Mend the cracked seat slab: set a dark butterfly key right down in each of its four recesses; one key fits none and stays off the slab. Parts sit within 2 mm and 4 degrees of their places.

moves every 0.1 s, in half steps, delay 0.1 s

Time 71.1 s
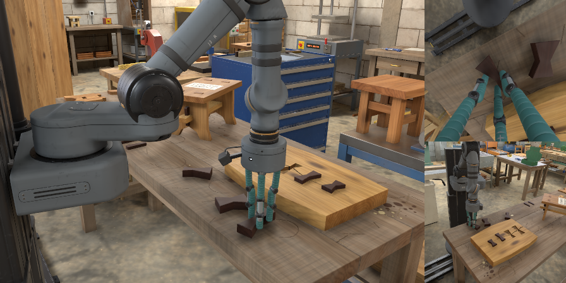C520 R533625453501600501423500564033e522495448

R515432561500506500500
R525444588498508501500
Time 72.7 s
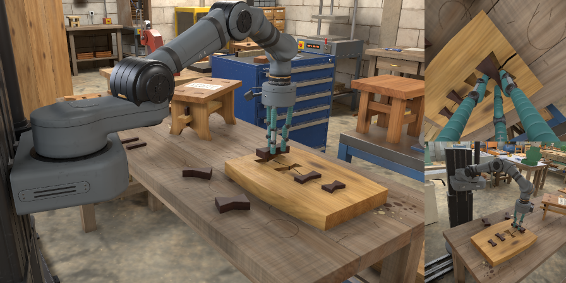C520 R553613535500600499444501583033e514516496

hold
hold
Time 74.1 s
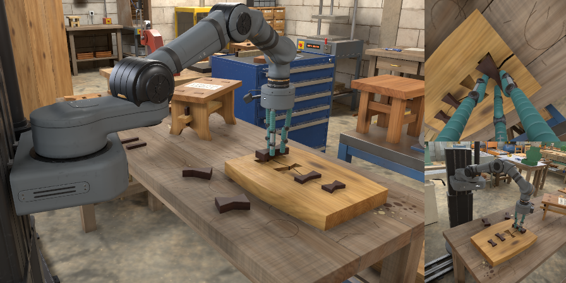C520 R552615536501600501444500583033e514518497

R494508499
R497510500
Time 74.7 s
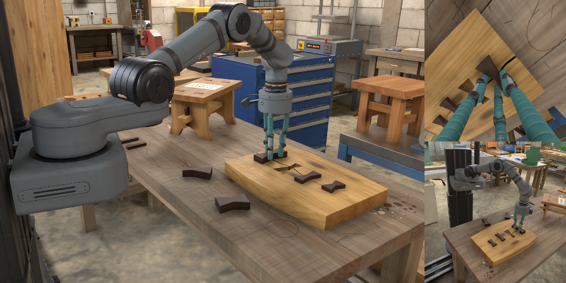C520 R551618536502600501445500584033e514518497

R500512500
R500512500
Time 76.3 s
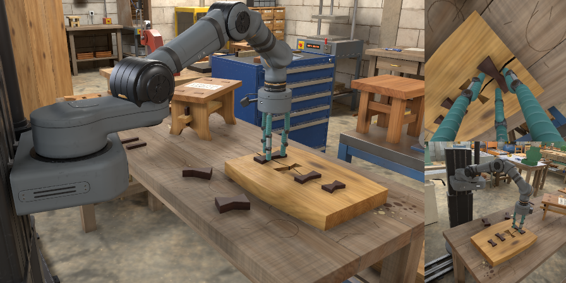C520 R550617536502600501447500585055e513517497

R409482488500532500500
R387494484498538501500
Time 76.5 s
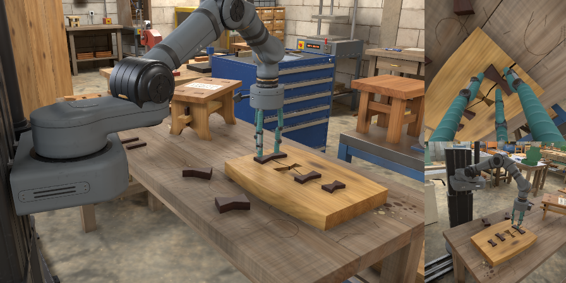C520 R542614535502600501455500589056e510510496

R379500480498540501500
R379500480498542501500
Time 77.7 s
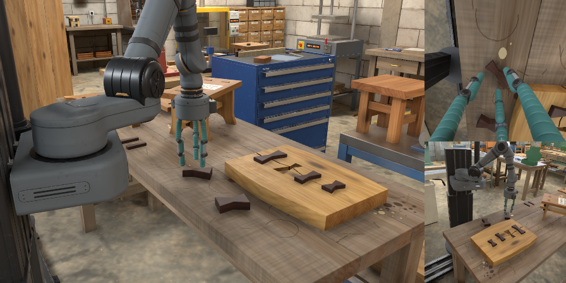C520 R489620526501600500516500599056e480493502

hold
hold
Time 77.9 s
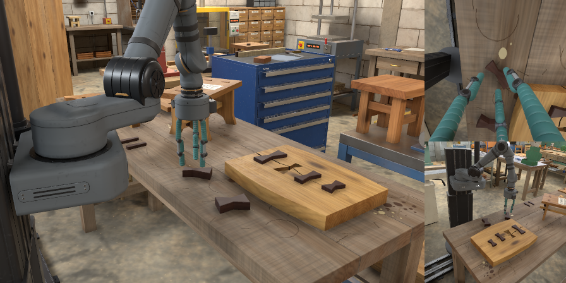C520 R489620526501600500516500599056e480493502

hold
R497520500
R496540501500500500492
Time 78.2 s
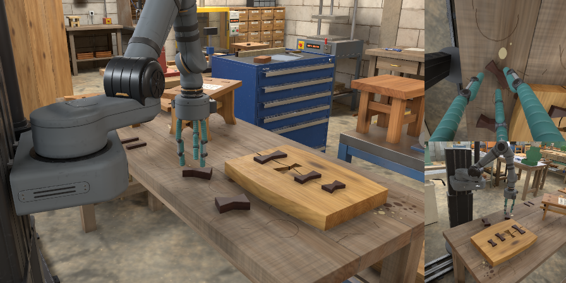C520 R489620526501600500516500599056e480493502

R496538501
R498524501500500500465
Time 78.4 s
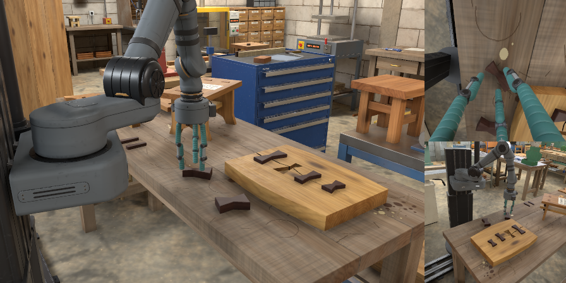C520 R489624526501600500516500599055e481496505

R500512500
R500504500
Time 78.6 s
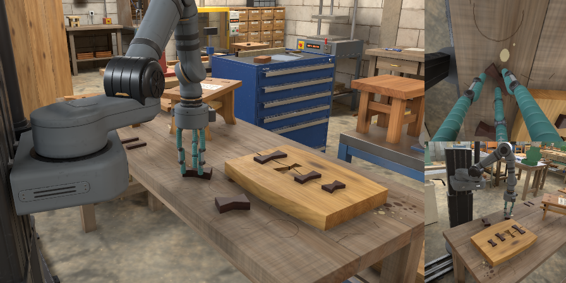C520 R489627526501600500516500599042e481498506

hold
hold
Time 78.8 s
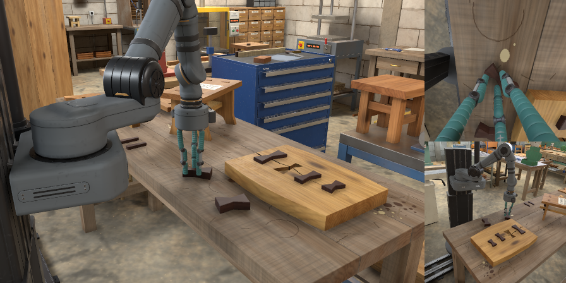C520 R489628526501600500516500599032e481498507

hold
R500480500500502500500
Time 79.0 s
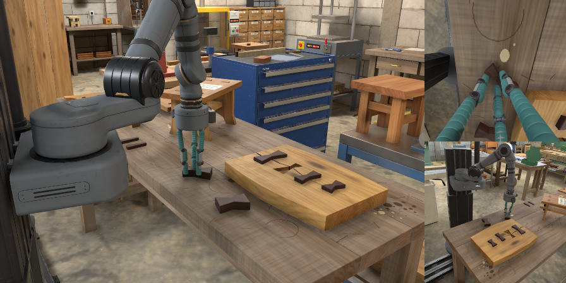C520 R489628526501600500516500599031e481498507

R506458498500508500500
R523438498500522500500
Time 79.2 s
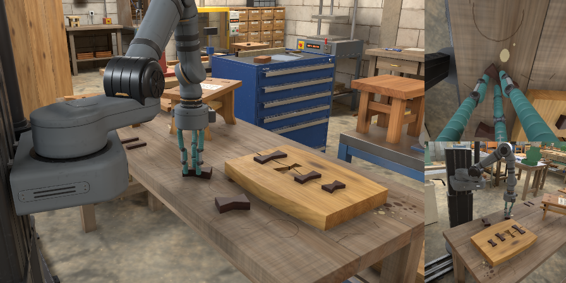C520 R489626526501600500517500599030e481497506

R542432496500540500500
R560444498500556500500
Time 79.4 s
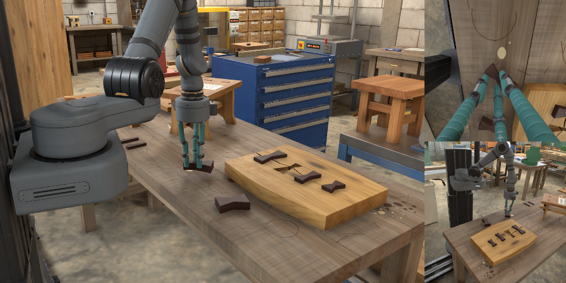C520 R490619526501600500524500597030e481493501

R572464497497566500500
R575484497497570500500
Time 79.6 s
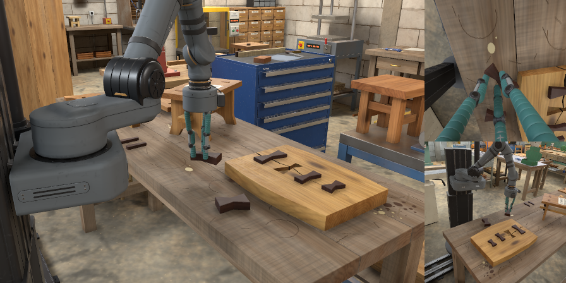C520 R497613526500600500543500590030e483489496

R576496499499572498500
R575500497500572497500
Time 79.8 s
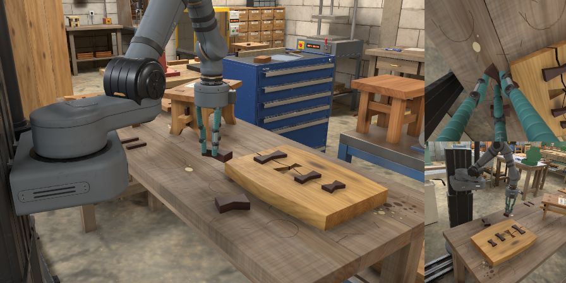C520 R505611525500600499565501576030e487490495

R576500496500572497500
R576500496500572497500
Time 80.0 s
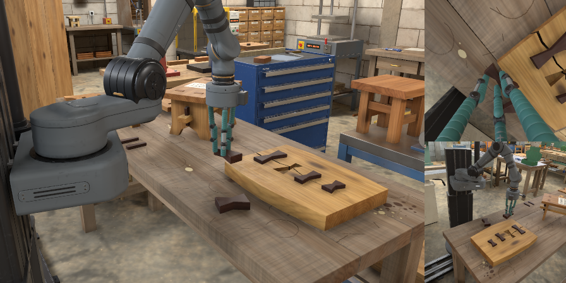C520 R513611525500600499583501555030e491492494

R575502497500570497500
R576500499500572497500
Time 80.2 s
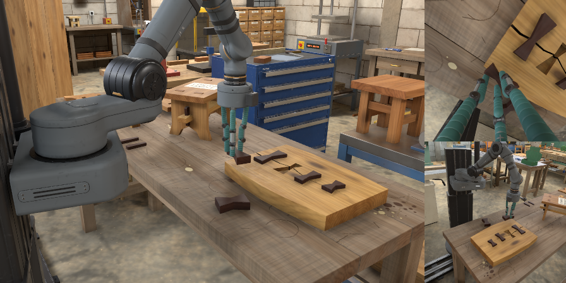C520 R521611525499600499595501530030e496494494

R575500497499572498500
R576500496499570498500
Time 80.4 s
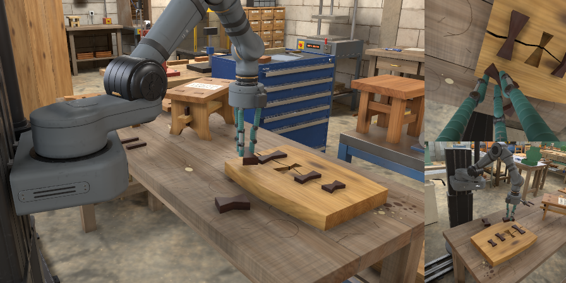C520 R530611524500600499600501504030e500497493

R576500496500570497500
R575500497500572497500
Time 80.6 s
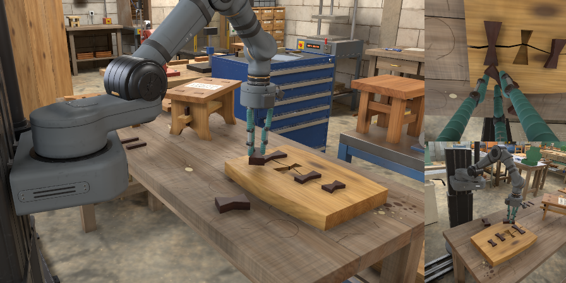C520 R538611524499600499597501477030e505501493

R575500497500572497500
R570506498500568500500
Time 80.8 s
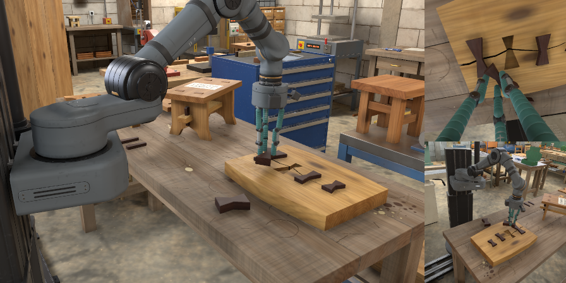C520 R546611524499600499587500451030e509505492

R563510498502560499500
R546512498500542497500
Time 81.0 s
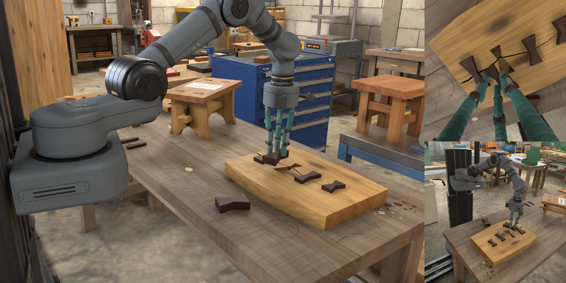C520 R554611523498600499572501430030e514510492

R527510500500524497500
hold
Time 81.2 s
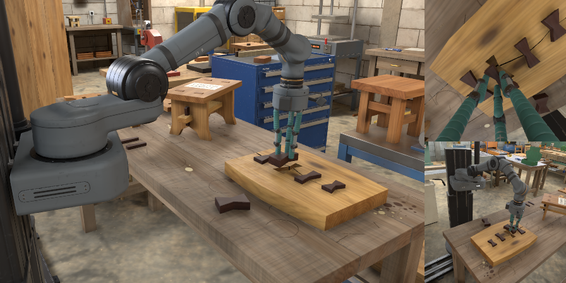C520 R560613523499600500558501419030e517514492

hold
R500500500500500500500
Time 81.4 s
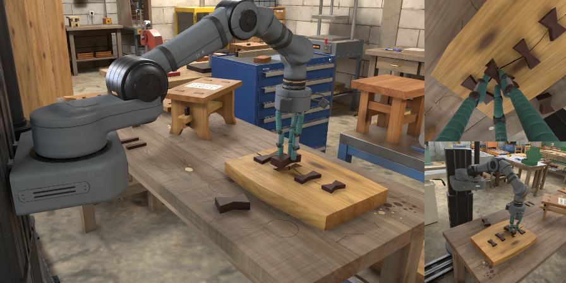C520 R561613523499600500555500416030e518516492

hold
hold
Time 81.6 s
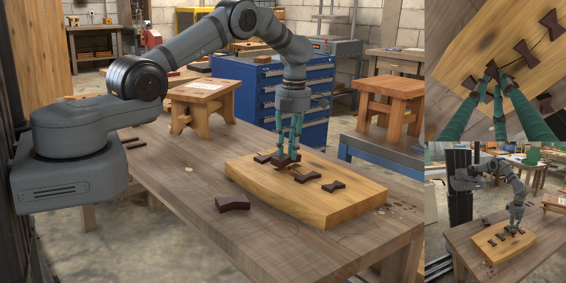C520 R561613523499600500555500416030e518516492

hold
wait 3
R501502502
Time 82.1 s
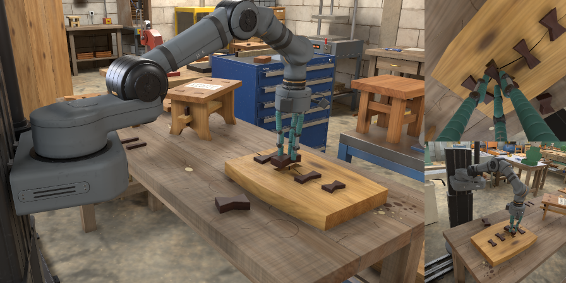C520 R561613523499600500555500416030e518516492

R503504500
R507508500
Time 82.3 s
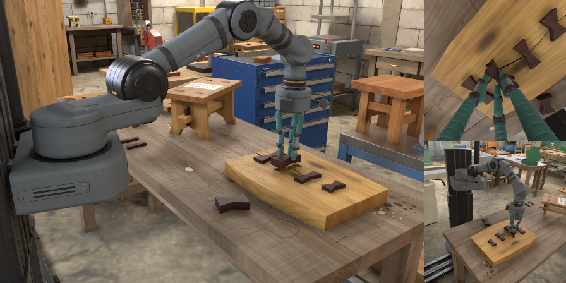C520 R561614523499600500555500416030e518516492

R507510500
R507510500
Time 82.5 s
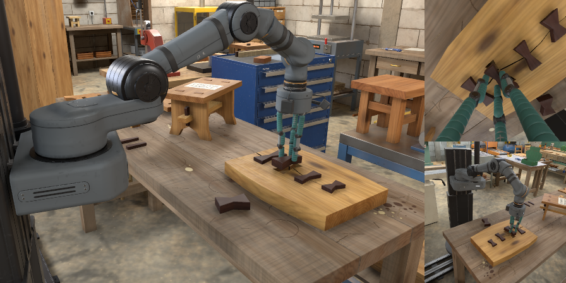C520 R562615523499600500555500416030e518517492

R506508501
R503508500
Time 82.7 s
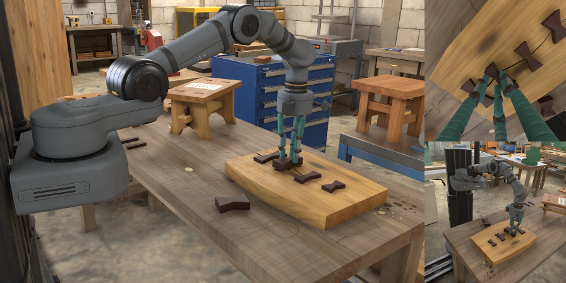C520 R563616523499600500555500416030e519518492

R500510500
R500512500500500503500
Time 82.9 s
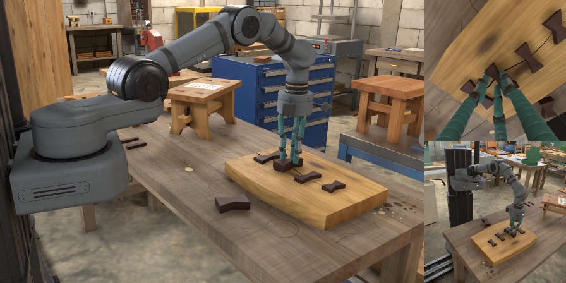C520 R563617523499600500555500416030e519519492

R500512500
R500512500500500500500
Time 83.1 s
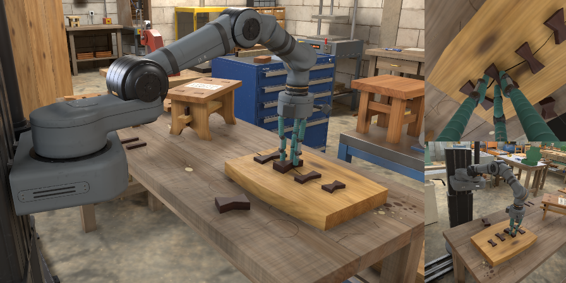C520 R563618523498600499555501416030e520520492

R500512500
R500510500
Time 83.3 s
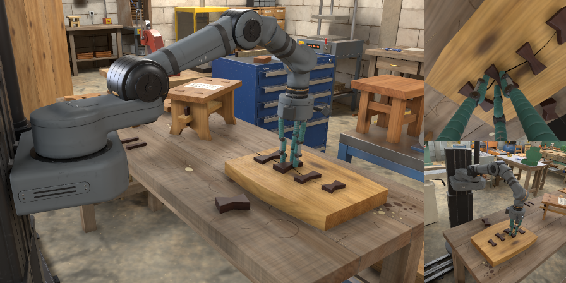C520 R563619523498600500555501416030e520521492

R500508500
hold
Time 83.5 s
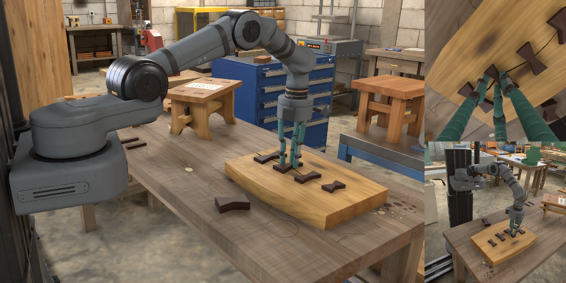C520 R563620523499600500555500416030e520522492

hold
R500504500498500501512
R500502500
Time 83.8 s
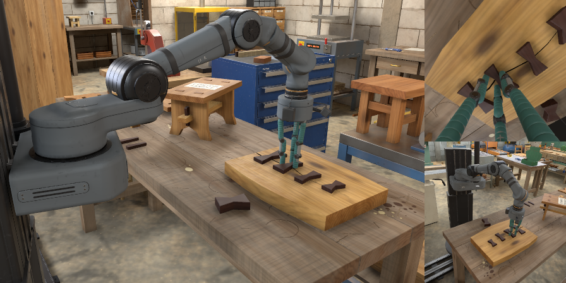C520 R563620523499600500555500416030e520521492

hold
R500498500
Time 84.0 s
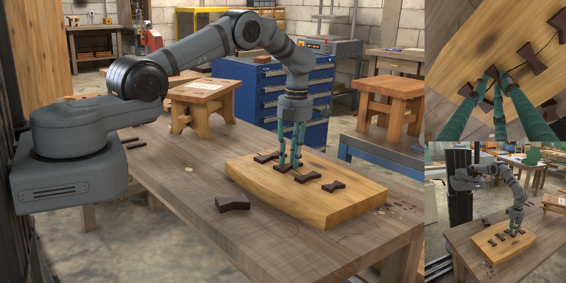C520 R563620523499600499555500416036e520522493

hold
hold
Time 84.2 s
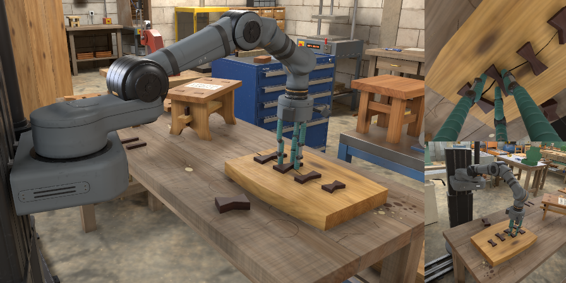C520 R563620523498600499555500416042e520522493

hold
R500484500500500500506
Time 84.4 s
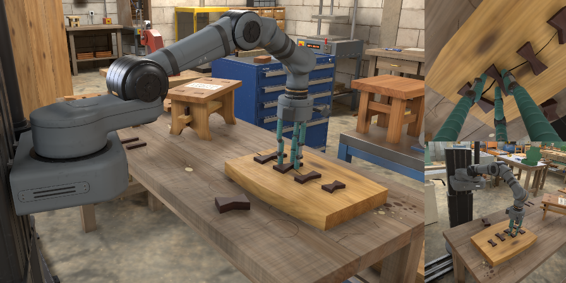C520 R563620523498600499555500416042e520522493

R498464497500500500540
R492438489500500500540
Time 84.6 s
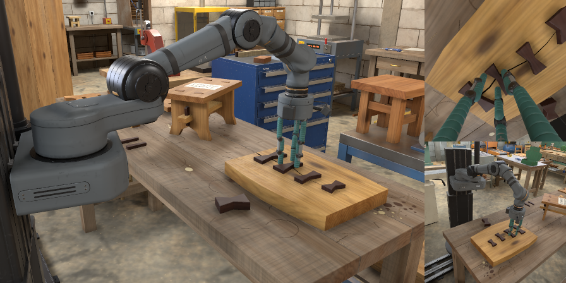C520 R563618523499600499555500416043e520521492

R481418477500500500540
R470406465500500500540
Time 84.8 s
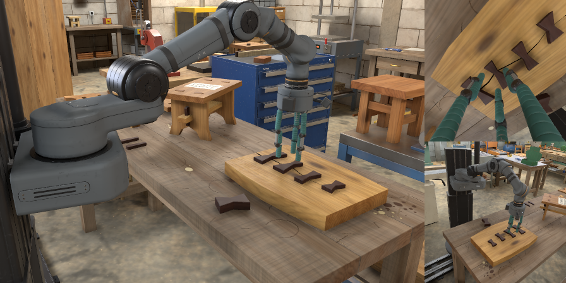C520 R562610522499600499555500416057e518516491

R460404455500500500540
R457406452500500500540
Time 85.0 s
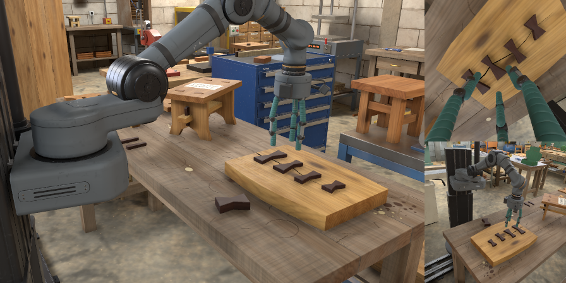C520 R558600517499600500555500416075e514507488

R460412455
R470430465
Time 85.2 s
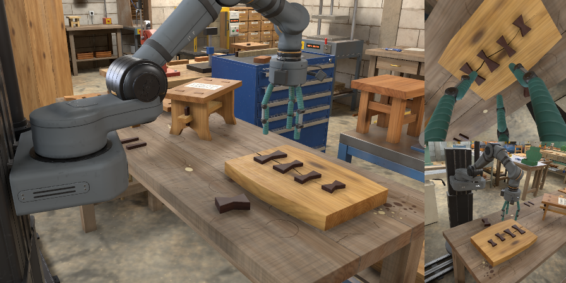C520 R554589512500600501555500416092e509497483

R481456477
R490480490
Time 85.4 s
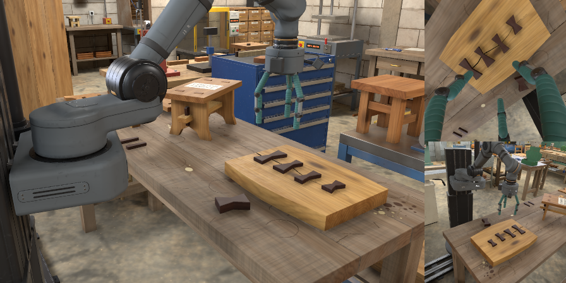C520 R551582509500600501555500416110e504491479

hold
R500500500
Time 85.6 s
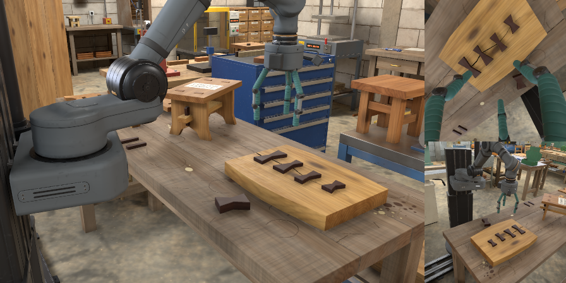C520 R550581508500600500555500416110e503489478

hold
hold
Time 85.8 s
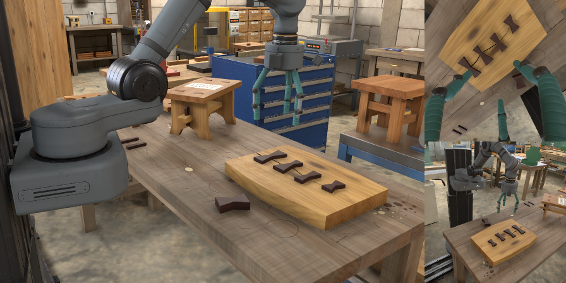C520 R550581508499600500555500416110e503489478

hold
hold
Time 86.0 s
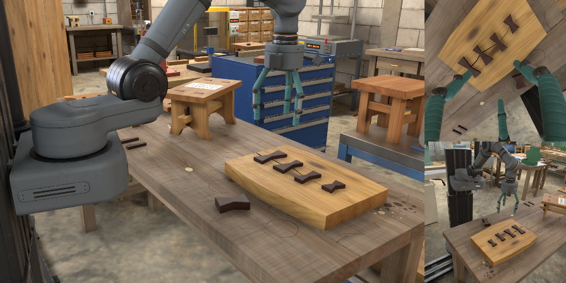C520 R550581508499600500555500416110e503490478

hold
hold
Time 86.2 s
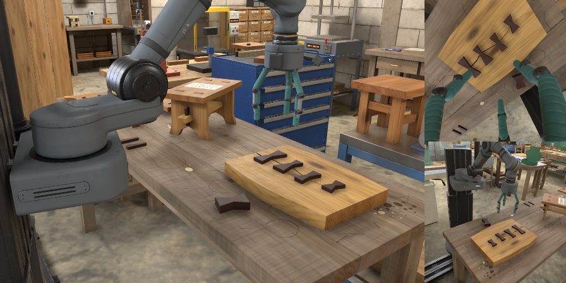C520 R550581508499600500555500416110e503490478

hold
hold
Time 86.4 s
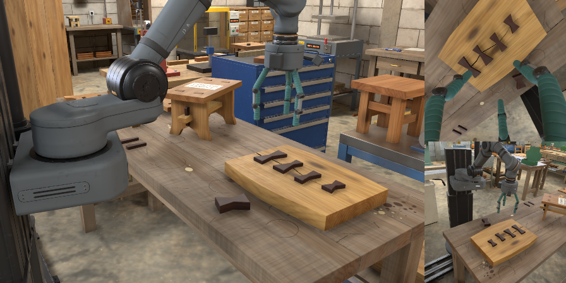C520 R550581508499600500555500416110e503490478

done
